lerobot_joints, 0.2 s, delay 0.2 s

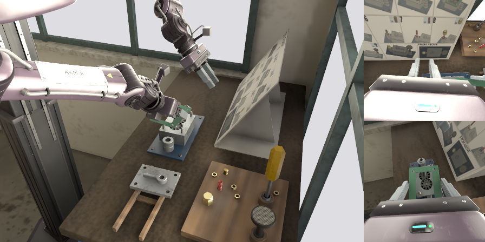R joints 56 7 -107 80 -23 -5 -129, 326 218 938, -9 71 -70, 99 12 0, 86. L joints 26 90 -92 120 21 -35 -93, 370 391 975, 65 11 -75, 17 -99 0, 24. Torso joints 931. Base. Camera 788 -380 1463, -46 66 -60, 82 58 0
{"right_j1.pos": 55.8, "right_j2.pos": 6.7, "right_j3.pos": -107.0, "right_j4.pos": 80.1, "right_j5.pos": -22.6, "right_j6.pos": -4.8, "right_j7.pos": -128.7, "right_grip.pos": 78, "left_j1.pos": 26.0, "left_j2.pos": 90.0, "left_j3.pos": -92.3, "left_j4.pos": 120.0, "left_j5.pos": 21.1, "left_j6.pos": -34.9, "left_j7.pos": -93.1, "left_grip.pos": 22, "t1.pos": 931.2, "forward.pos": 0.0, "left.pos": 0.0, "turn_left.pos": 0.0}

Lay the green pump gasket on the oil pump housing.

{"right_j1.pos": 55.8, "right_j2.pos": -4.2, "right_j3.pos": -109.0, "right_j4.pos": 64.9, "right_j5.pos": -25.6, "right_j6.pos": 5.7, "right_j7.pos": -132.9, "right_grip.pos": 76, "left_j1.pos": 26.0, "left_j2.pos": 90.0, "left_j3.pos": -92.3, "left_j4.pos": 120.2, "left_j5.pos": 21.3, "left_j6.pos": -35.2, "left_j7.pos": -93.3, "left_grip.pos": 22, "t1.pos": 931.3, "forward.pos": 0.0, "left.pos": 0.0, "turn_left.pos": 0.0}
